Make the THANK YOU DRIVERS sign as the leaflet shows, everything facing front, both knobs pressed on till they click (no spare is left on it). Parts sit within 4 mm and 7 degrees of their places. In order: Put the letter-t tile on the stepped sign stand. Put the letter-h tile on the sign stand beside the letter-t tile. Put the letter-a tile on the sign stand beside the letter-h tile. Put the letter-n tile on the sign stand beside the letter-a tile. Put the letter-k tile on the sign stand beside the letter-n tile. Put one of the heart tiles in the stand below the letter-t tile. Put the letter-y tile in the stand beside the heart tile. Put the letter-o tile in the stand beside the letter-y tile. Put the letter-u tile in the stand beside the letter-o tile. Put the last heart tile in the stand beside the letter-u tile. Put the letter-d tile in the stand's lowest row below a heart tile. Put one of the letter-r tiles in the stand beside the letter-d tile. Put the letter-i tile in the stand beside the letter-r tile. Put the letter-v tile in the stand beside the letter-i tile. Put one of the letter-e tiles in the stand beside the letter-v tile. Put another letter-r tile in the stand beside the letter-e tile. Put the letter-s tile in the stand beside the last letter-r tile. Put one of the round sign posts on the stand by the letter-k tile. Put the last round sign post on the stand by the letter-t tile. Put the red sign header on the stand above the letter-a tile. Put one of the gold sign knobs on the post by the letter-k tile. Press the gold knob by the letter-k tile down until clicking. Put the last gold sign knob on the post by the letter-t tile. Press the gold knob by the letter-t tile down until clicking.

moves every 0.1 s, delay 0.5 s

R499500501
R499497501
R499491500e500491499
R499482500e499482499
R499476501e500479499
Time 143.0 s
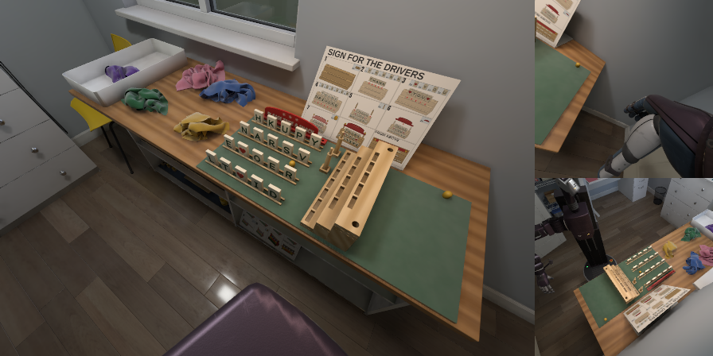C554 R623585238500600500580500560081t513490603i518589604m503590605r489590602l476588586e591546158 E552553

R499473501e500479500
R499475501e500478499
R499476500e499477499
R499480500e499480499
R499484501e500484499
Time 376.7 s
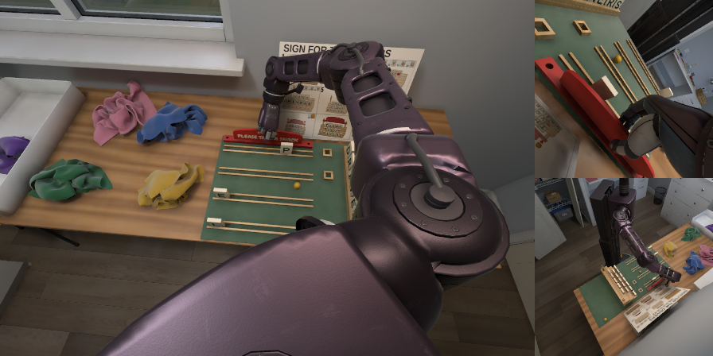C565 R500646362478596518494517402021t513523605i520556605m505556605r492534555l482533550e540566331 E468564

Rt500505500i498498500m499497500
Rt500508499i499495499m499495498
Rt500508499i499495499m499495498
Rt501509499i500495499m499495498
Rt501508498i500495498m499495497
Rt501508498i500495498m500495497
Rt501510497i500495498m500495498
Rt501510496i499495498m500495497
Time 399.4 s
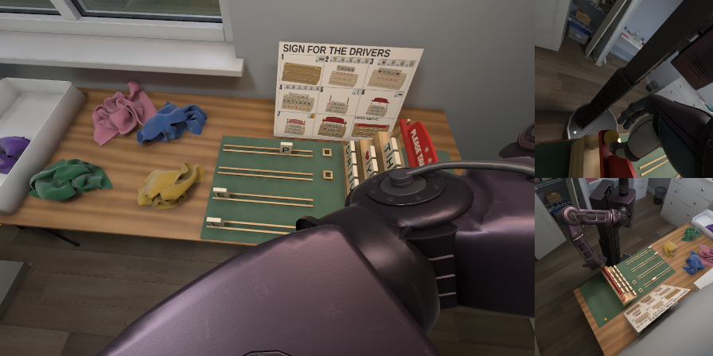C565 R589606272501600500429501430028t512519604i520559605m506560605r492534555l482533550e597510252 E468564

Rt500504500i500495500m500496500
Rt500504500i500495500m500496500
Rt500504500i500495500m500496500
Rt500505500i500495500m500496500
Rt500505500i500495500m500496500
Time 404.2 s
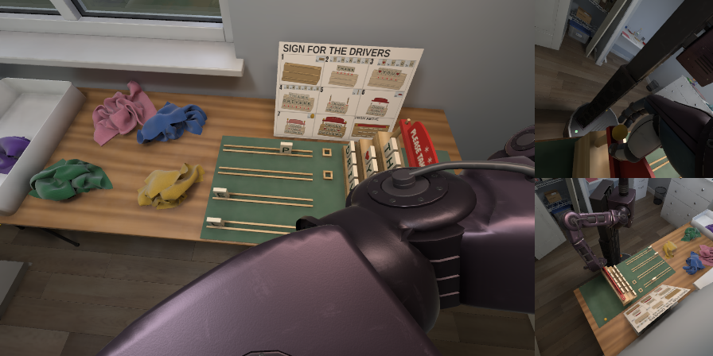C565 R589612273501600500429501430033t512517605i520562606m505562605r492534555l482532550e599514254 E468564

Rt501508499i500496499m499496499
Rt501507499i500496499m499496499
Rt501506499i500496499m499496498
Rt501507499i500496499m499496499
Rt500508498i499496499m499496498
Rm500496498
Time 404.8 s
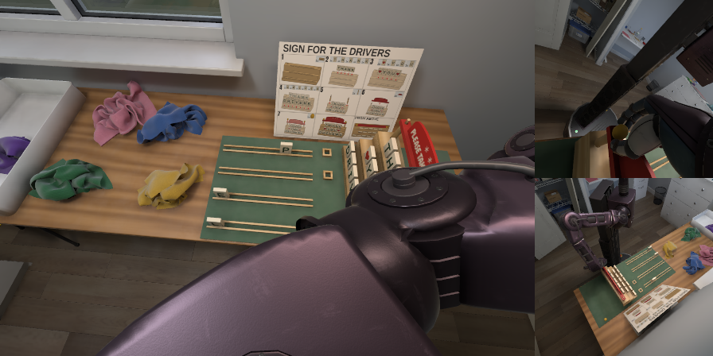C565 R589612273501600500429501430023t513523604i519558605m504559604r492534555l482532550e599514254 E468564

Rt499508498
hold
Rm500497499
hold
hold
R499498500
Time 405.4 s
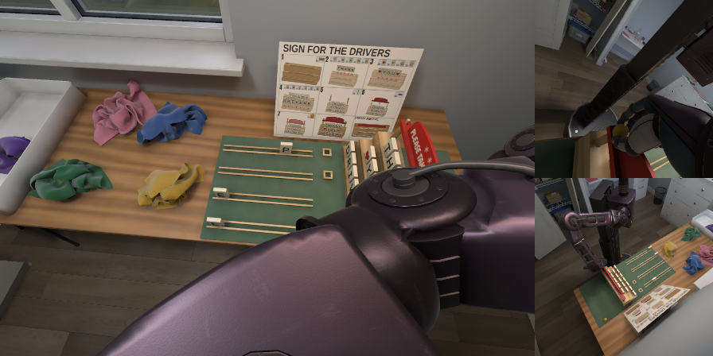C565 R589612273501600500429501430015t513528604i519556604m503555603r492534555l482532550e599514254 E468564

R499496500
hold
hold
hold
R498501501
R498503500
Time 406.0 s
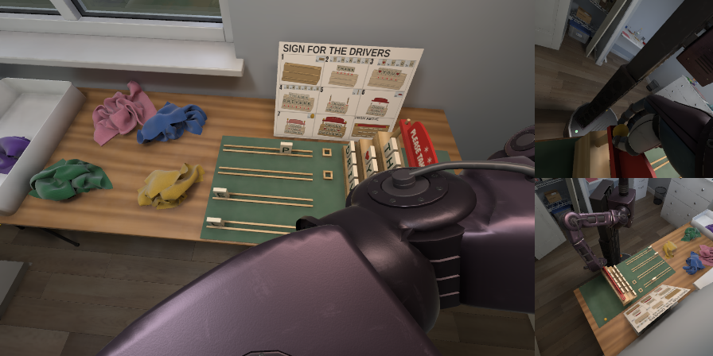C565 R589612273501600500429501430015t512529604i519556604m502555603r492534555l482532550e599514254 E468564

hold
hold
hold
Rt500504499i500498499m500498499
R499500501t500501500i500499500m500499500
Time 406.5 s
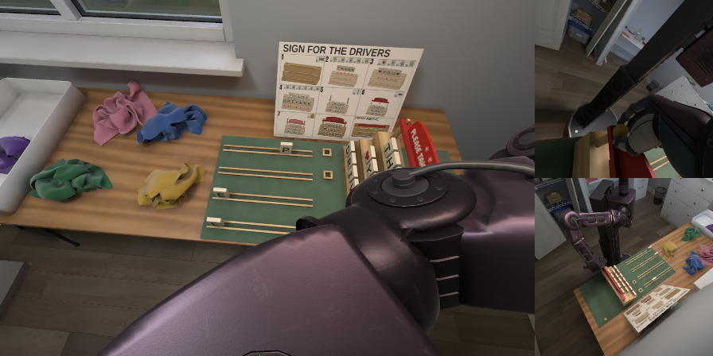C565 R589612273501600500429501430015t512529604i519556604m502555603r492534555l482532550e599514254 E468564

Rt500498500i500502500m500502500
Rt500496500i500504500m500504500
Rt500490500i500507501m500507501
Rt500490500i501506501m502508502
Ri501501501m502503502
Rm503499501
R498498500i500498500
R498495500m501499500
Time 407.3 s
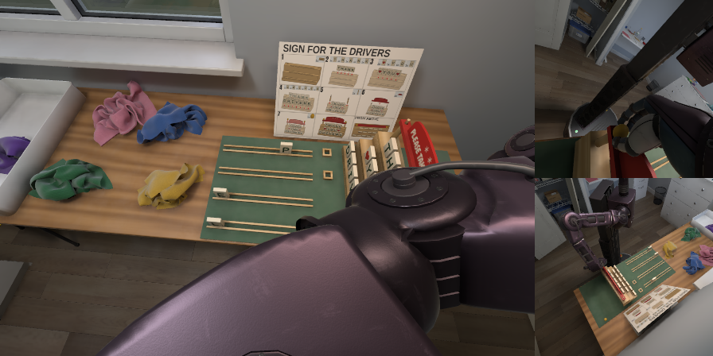C565 R590612273501600500429501430019t512527604i519558604m502557603r492534555l482532550e599514254 E468564

R498490500
R499485500e495490498
R499479500
R498475500
R498474500
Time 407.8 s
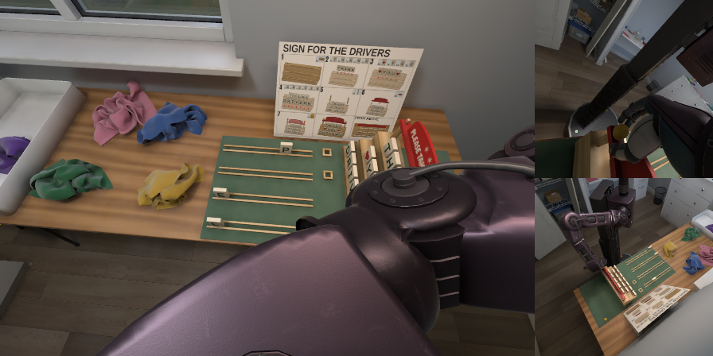C565 R589612273501600500429501430032t512517604i520562606m505561605r492534555l482532550e599514254 E468564

R499477500
R499482501
R499488501
R499493500
hold
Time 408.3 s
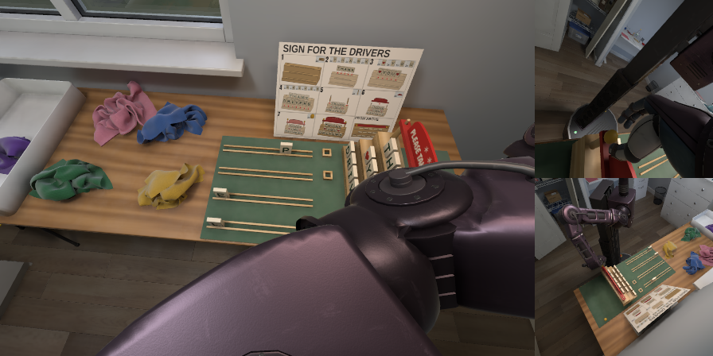C565 R589603273501600500429501430032t512517604i520562606m505561605r492534555l482532550e596508250 E468564

hold
hold
R498500501 B498498500
B494492500
B487483500
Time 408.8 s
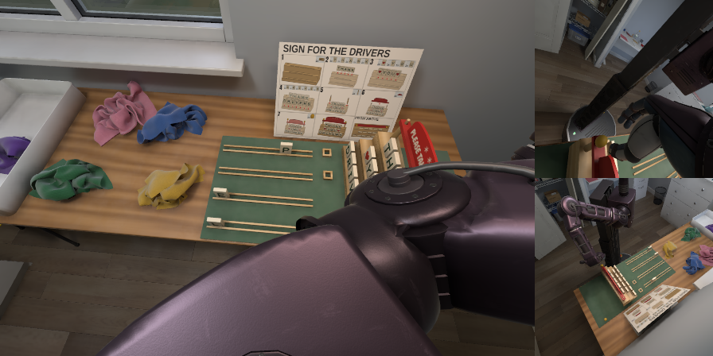C565 R590595273501600501429501430032t512517604i520562606m505561605r492534555l482532550e593504247 E468564

B481473500
B475465500
B469458499
B465453499
B463450499
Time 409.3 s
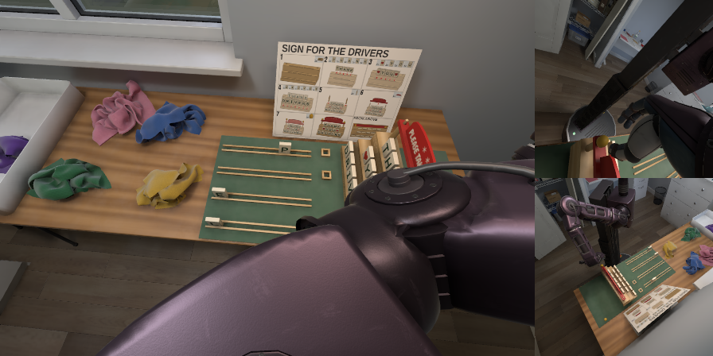C565 R590595273501600500429501430032t512517604i520562606m505561605r492534555l482532550e593504247 E468564

B462448500
B461446500
B462448499
B464451499
B468456500
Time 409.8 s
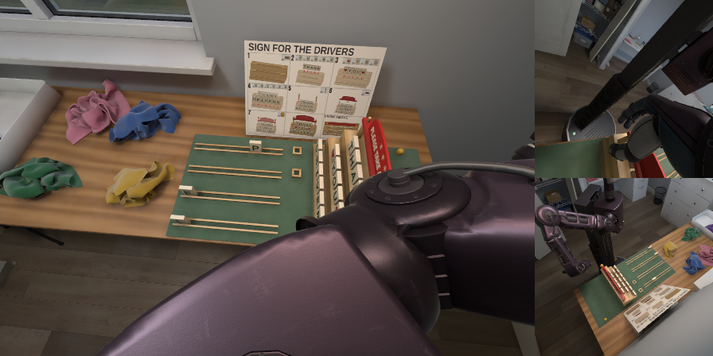C565 R590595273501600500429501430032t512517604i520562606m505561605r492534555l482532550e590504247 E468564

B472461500
B477468500
B483477500
B489486499
hold
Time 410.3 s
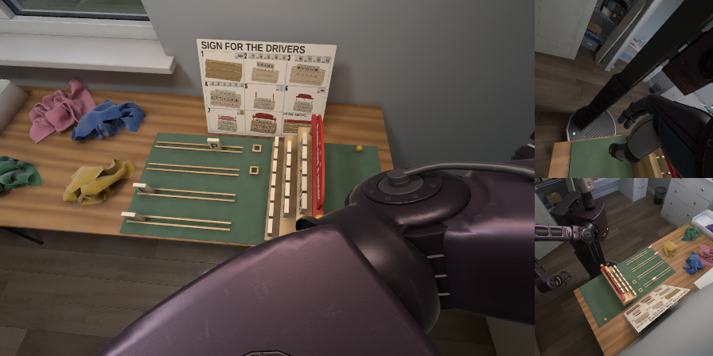C565 R589595273501600500429501430032t512517604i520562606m505561605r492534555l482532550e589504247 E468564

hold
hold
hold
hold
hold
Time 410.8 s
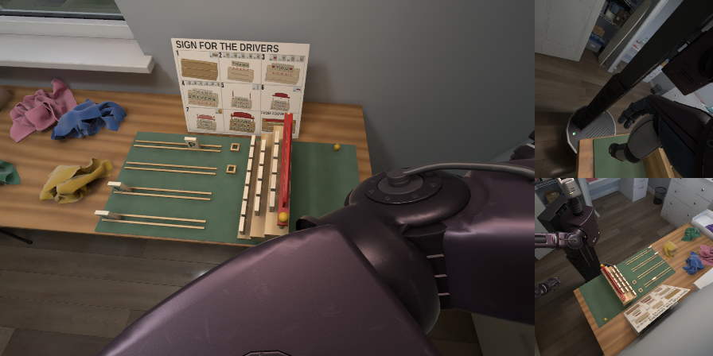C565 R589595273500600500429501430032t512517604i520562606m505561605r492534555l482532550e591504247 E468564

hold
hold
R495503507t500499500i500501500m500501500
R492507515499499498500
R486514528498499497500
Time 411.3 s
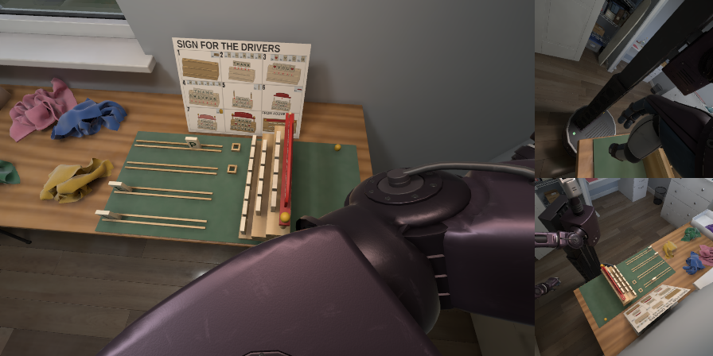C565 R590595273501600500429501430032t512517604i520562606m505561605r492534555l482532550e593504247 E468564

R479520541497499495500
R474525552497498494500
R472528557497498494500
R472531560498501495500
R474533559499506497500
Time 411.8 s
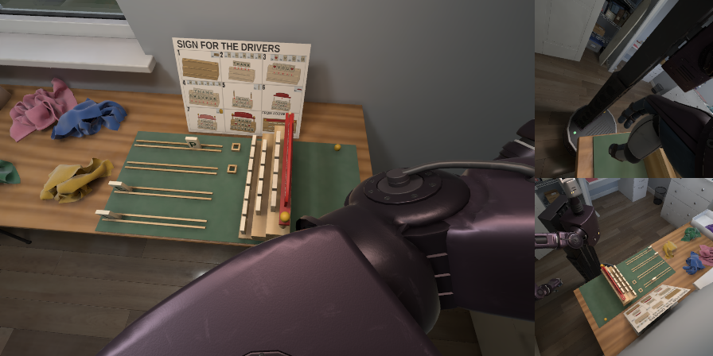C564 R588597277502600499430501429034t512516604i520562606m505562605r492534555l482532550e594505250 E468564

R478535558500512499500
R481538557502518501500
R484540557504523503500
R486541557505526504500
R488541556506527503500
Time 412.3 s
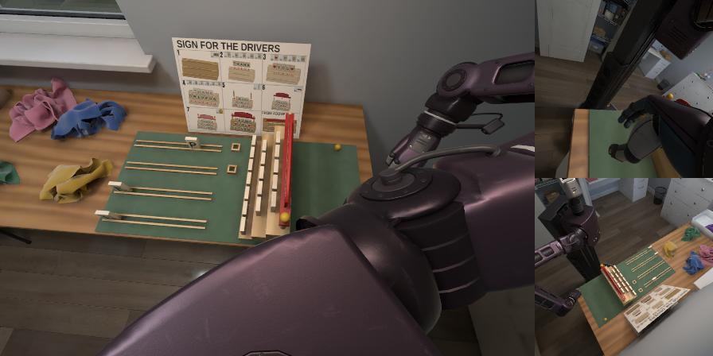C565 R575612305511599493430503429034t512516604i520563606m505562605r492534555l482532550e599520278 E468564

R488541554506527503500
R490537545506523502500
R493531534505517501500
R496522521504511500500
R498513511
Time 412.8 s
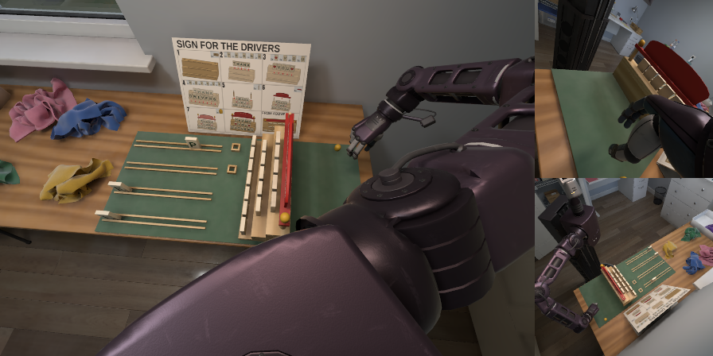C565 R567633335504600493409501460034t512516604i520563606m505562605r492534555l482532550e595546298 E468564

R500506504502502499500
hold
hold
R500499499500500500500
R499499499
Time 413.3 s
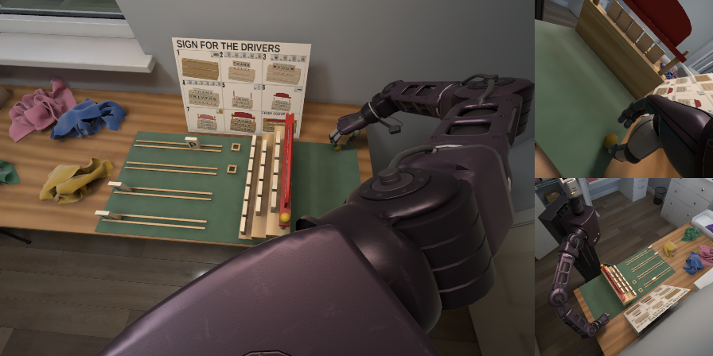C565 R563649354500600499400500490034t512516604i520563606m505562605r492534555l482532550e586564307 E468564

hold
R500503499
R500507499
R500511499
R500512499
R500511499
R499508499
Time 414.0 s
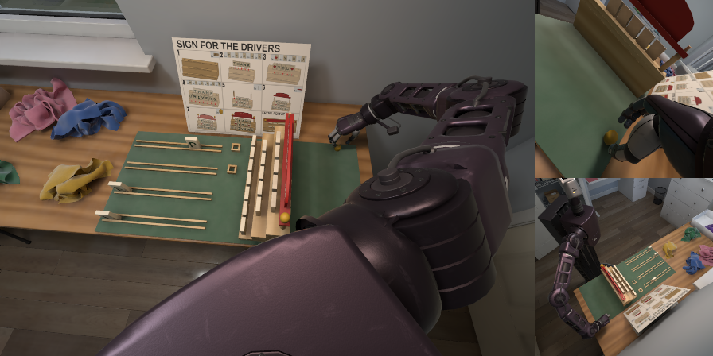C565 R563650354500600500400500491034t512516604i520563606m505562605r492534555l482532550e585565308 E468564

R499504499
hold
hold
hold
hold
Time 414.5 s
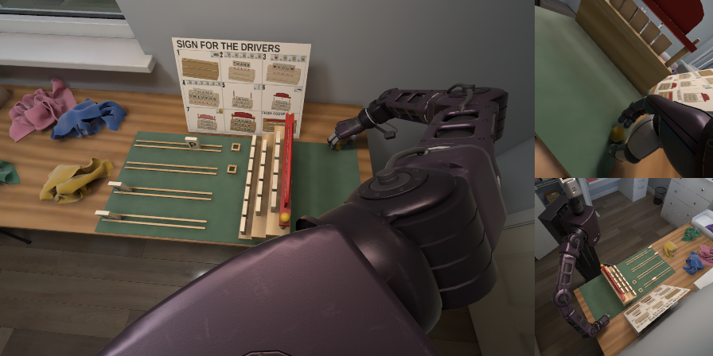C565 R563656354500600500400500491034t512516604i520563606m505562605r492534555l482532550e583570309 E468564

hold
R500499498
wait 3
Rt500504500i499498500m499498500
Rt500506500i500496499m499496499
hold
Rt501506500i500496500m499496499
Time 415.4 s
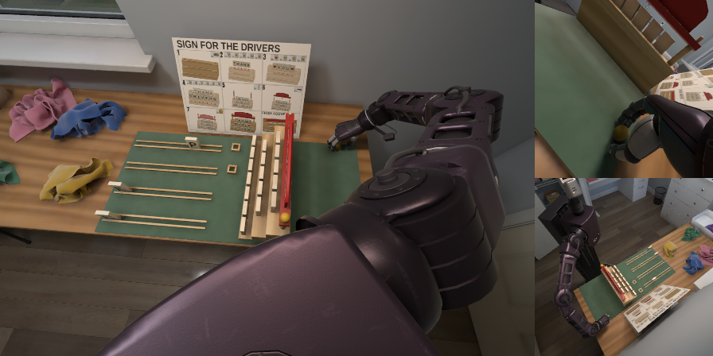C565 R563657354500600500400500491034t512516604i520563606m505562605r492534555l482532550e582571308 E468564

Rt501506500i500496500m499496499
Rt501506499i499496499
Rt501506499i499496499m500496499
Rt501507499i499496499
Rt500507499m500497499
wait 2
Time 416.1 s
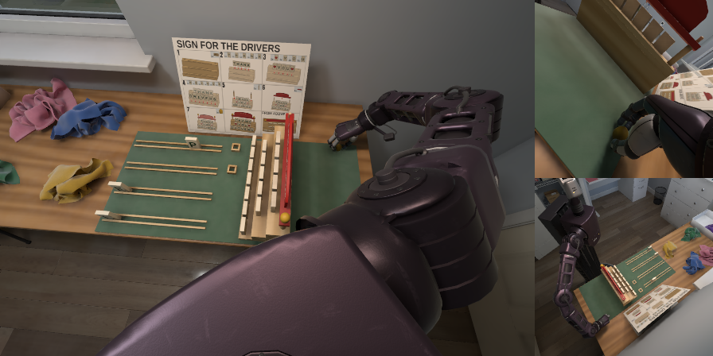C565 R563657354500600500400500491021t513524604i519557605m504557604r492534555l482532550e582571308 E468564

Rt499507499
hold
R499495499
R498490499
R495480500500501501500
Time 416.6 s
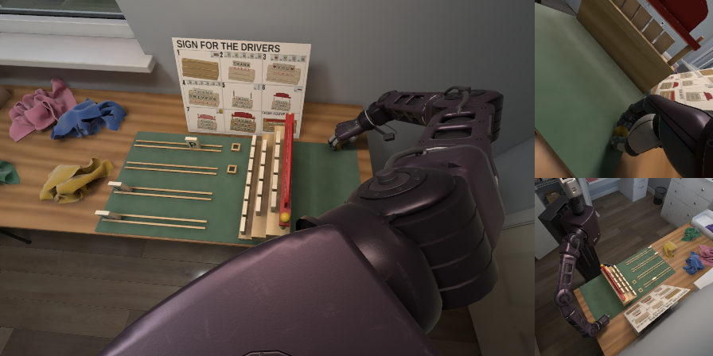C565 R563657354500600500400500491016t514527605i519555604m503556603r492534555l482532550e582571309 E468564

R490470501
R481460502500501500500
R472452503499502499500
R464447504498503499500
R459445504498504500500
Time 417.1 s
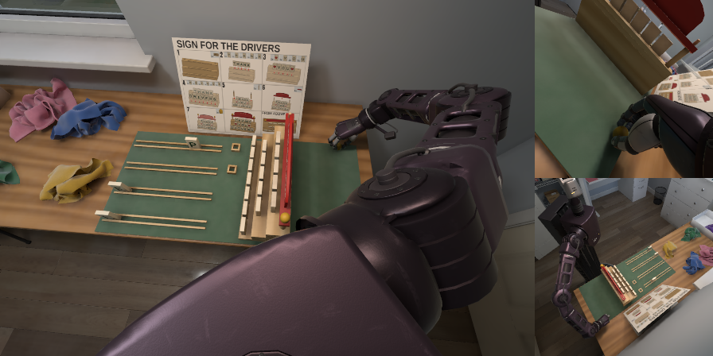C565 R563655354500600500400500491016t513527605i519555604m503556604r492534555l482532550e583569308 E468564

R455445503499505500500
R453449500499505500500
R450456495500505501500
R449465491500506501500
R455477489501506501500
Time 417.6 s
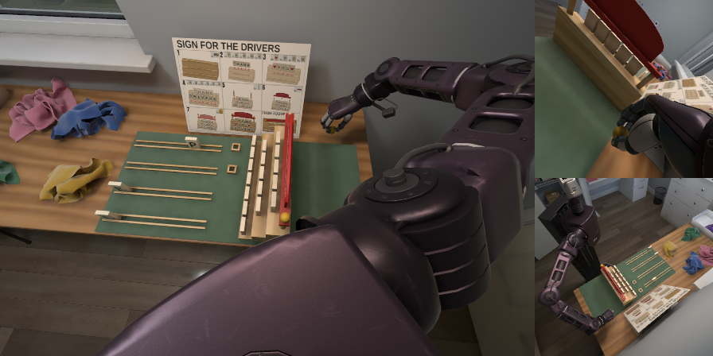C565 R550631356501600498400501496016t513527605i519555604m503556604r492534555l482532550e589556305 E468564

R463487490501505501500
R477496493
R489500496500501501500
R496501498
hold
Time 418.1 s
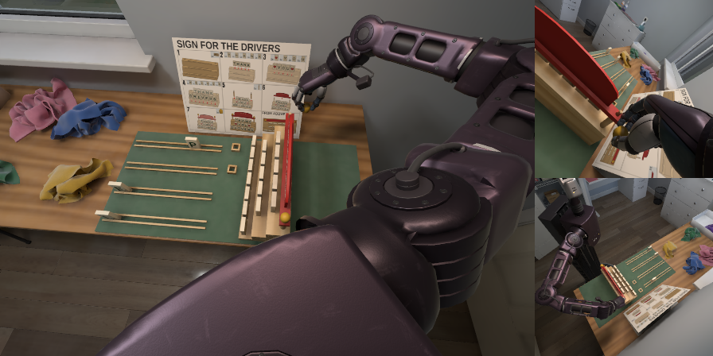C565 R525608354501600499400501505016t513527605i519555604m503556604r492534555l482532550e589552306 E468564

R499500499
hold
R499500499
hold
hold
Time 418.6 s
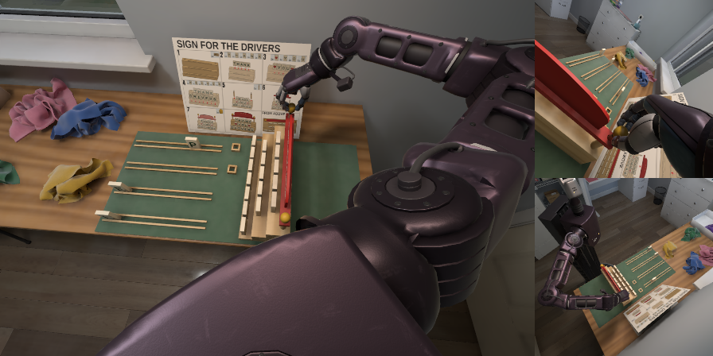C565 R516606352500600499400500509016t513527605i519555604m503556604r492534555l482532550e587553308 E468564

R499501499
hold
R499500499
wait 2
R499501499
R499504498
R499505498501501499500
R499505499
R500505499500500500500
R499505499
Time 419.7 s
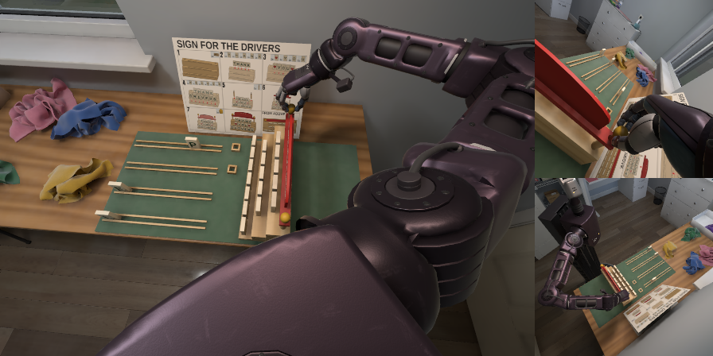C565 R516607352500600499400500509016t513527605i519555604m503556604r492534555l482532550e587553308 E468564

R499504499
hold
hold
hold
R499502500
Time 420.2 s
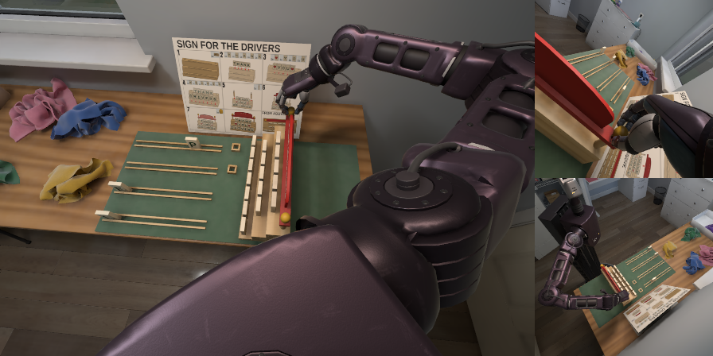C565 R516609352500600500400500509016t513527605i519555604m503556604r492534555l482532550e587554308 E468564

R499504500
hold
R500501499
hold
hold
hold
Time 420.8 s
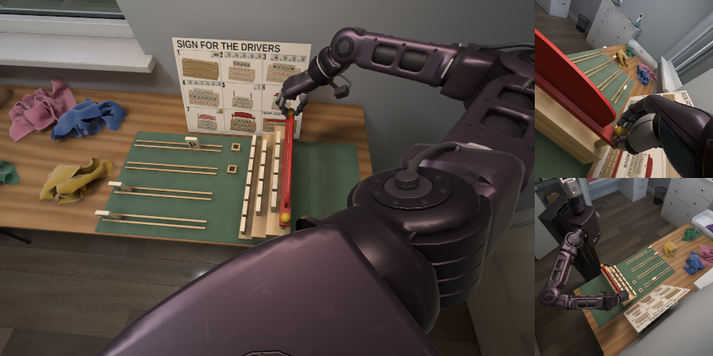C565 R516610352500600500400500509016t513527605i519555604m503556604r492534555l482532550e587554308 E468564

Rt500504499i500498499m500498499
Rt500501500i500499500m500499500
Rt500498500i500502500m500502500
Rt500496500i500504500m500504500
Rt500495499i500505500m500505500
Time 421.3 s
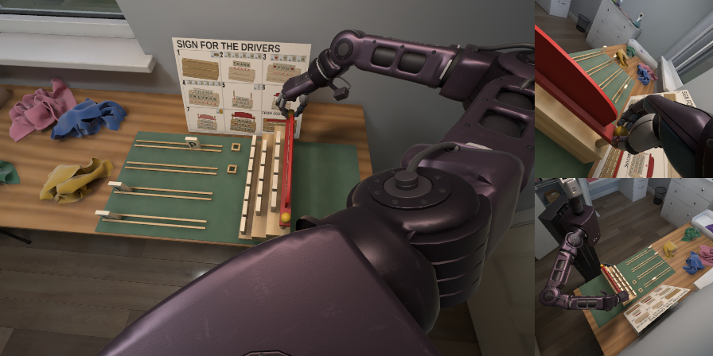C565 R517611352500600500400500509016t513527605i519555604m503556604r492534555l482532550e587554308 E468564

Rt500495499
Rt500494500i500501501m501501501
Rt500496500i501499501m502498501
R499497499i501499500m502498501
R499493499i501500500
R498489500
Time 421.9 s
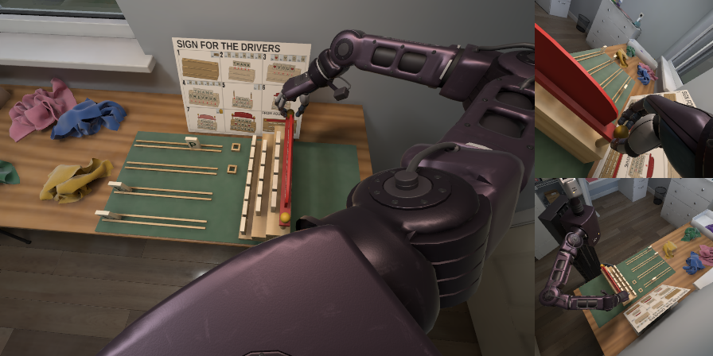C565 R517611352500600500400500509023t513524605i519558604m503560604r492534555l482532550e587554308 E468564

R496488501
R496489502
R497493501
R498497500
hold
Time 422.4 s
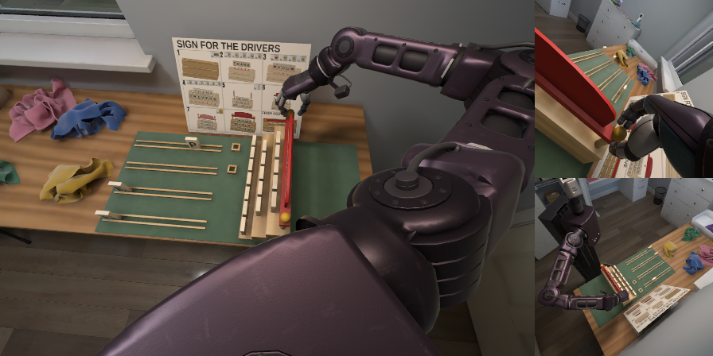C565 R516610352500600500400500509028t513519605i520559605m505559605r492534555l482532550e587554308 E468564

hold
Rt500506500i500495500m500496500
hold
Ri500495500m500496500
Rt500505500i500495500m500496500
Rt500505500i500495500m500496500
Rt500505500i500495500m500496500
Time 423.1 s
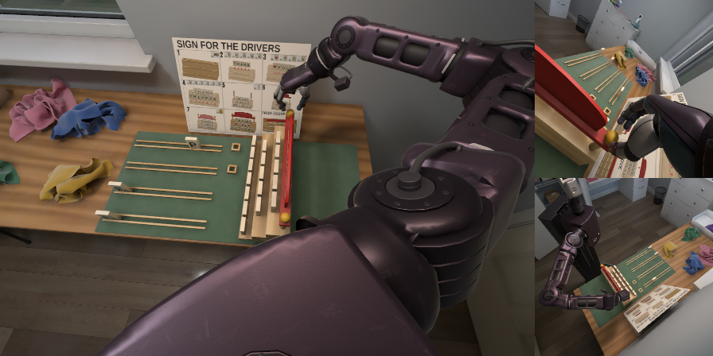C565 R515606353500600500400500509028t513519605i520559605m505559605r492534555l482532550e587554309 E468564

Rt500505500i500495500m500496500
Rt500505500i500495500m500496500
Rt500505500i500495500m500496500
Rt500505500i500494500m500496500
Rt500505500m500496501
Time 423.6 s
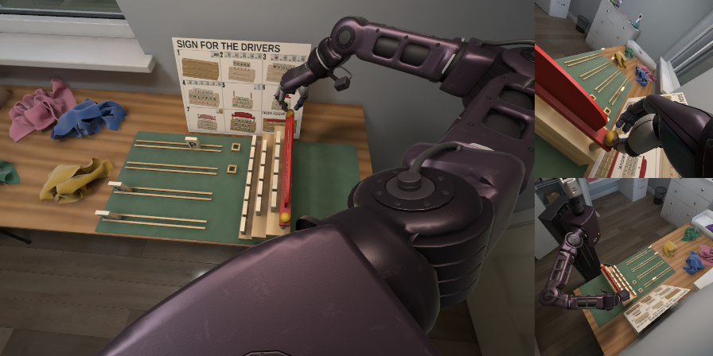C565 R515606353500600500400500509014t513526605i520552605m505553605r492534555l482532550e587554309 E468564

Rm500496500
Rt500502499
R499502499t500505498i499497499
R499504499t501508497i499496498m500498498r500500499l500501499
R499505500t500505499i499497499m500499499r500500498l501501498
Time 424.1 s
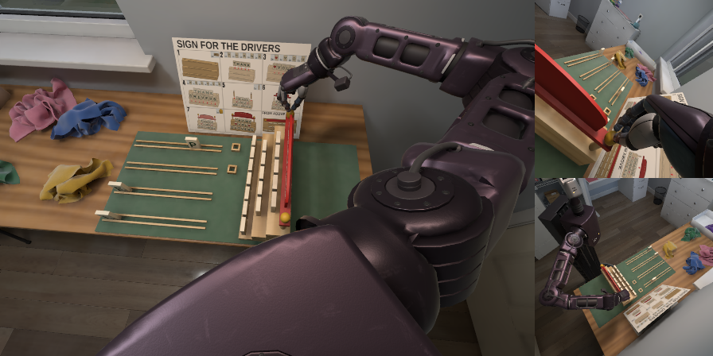C565 R515606353500600500400500509000t513534605i520545606m505547605r492534555l482532550e587554309 E468564

R499505500t501505498r500500497
R499505499t501507498i498495498m500498499l500500498
R499507499t501508497i498494497
R500508500r500501499l500500499
R500508500i499495498r500501499
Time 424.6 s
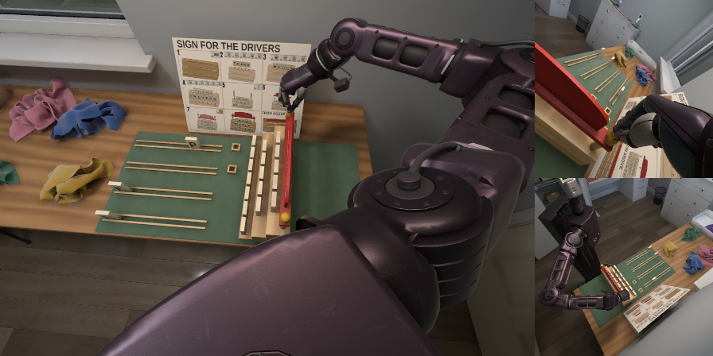C565 R515607352500600500400500509000t512536604i520542606m505544605r492534555l482533550e587554309 E468564

hold
R499506499
R499503499l500500499
R499499500
R499496500
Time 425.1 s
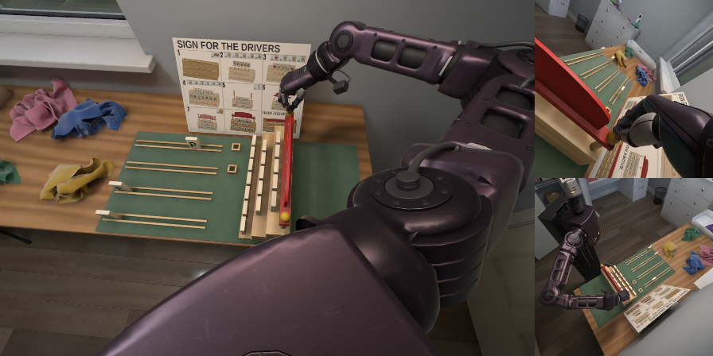C565 R515608353500600500400500509000t512538604i520541605m505544604r492534552l482533547e587555310 E468564

R499494500i498497499
R499495499t501509497i498496499m500496499r500500499
Rt502510496i498495498m500496498r500500498l500501499
R499499499t502511496m500495498
Rt501509497m500496498l500501499
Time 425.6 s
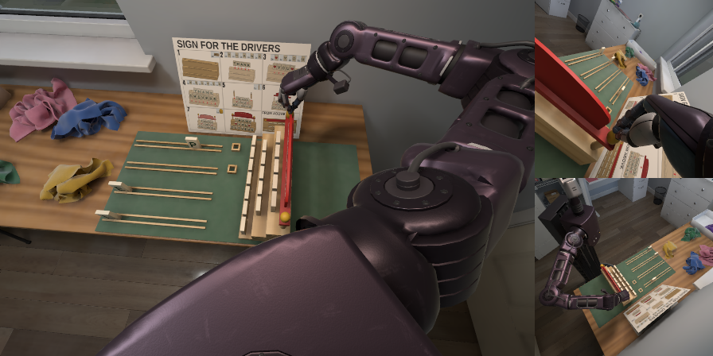C565 R516608353500600500400500509000t512538604i521541605m505544604r492535551l482533546e587554309 E468564

Rt502512495i498494497m499495497r500501499
Rt502511495l500500499
Rt501501498i499502500m500502499r500500501l500500501
Rt500486501i500512501m500513501r499500503l500500502
Rt500478501i500518501m500517501r500498505l501499504
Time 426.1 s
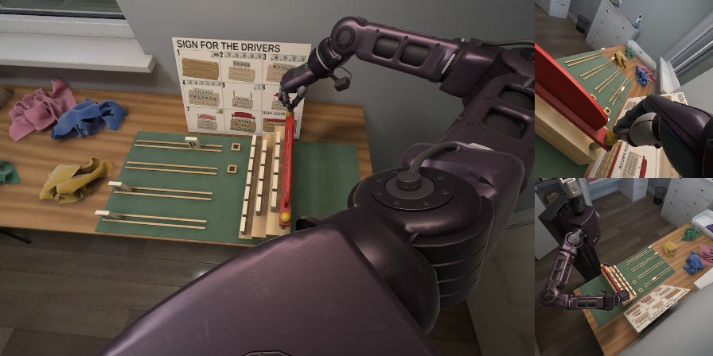C565 R515606353500600500400500509000t512539604i520542605m506544605r492535550l482534545e587554309 E468564

Rt500479501i500516500m500515501r500500503l500499502
Ri499511499r500500502l500500502
Rt500495500r500500502l500500501
Ri500502500r500499502
Rl500500501
Rl500500501
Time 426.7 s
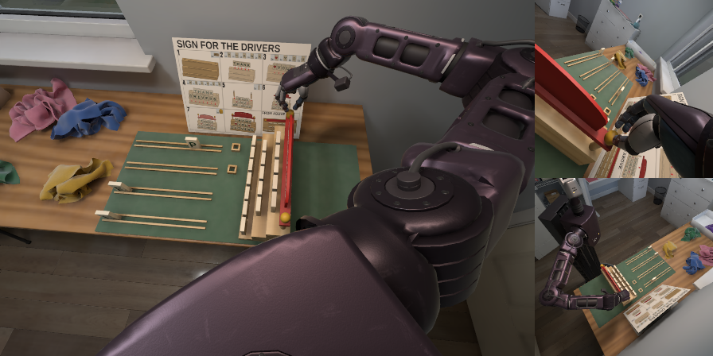C565 R515606353500600500400500509011t512529604i520551606m505554605r491535552l482534547e587554309 E468564

R500501499
R501504498l501499501
R502508498
R501510498
R500511499
R499509499
R499506499
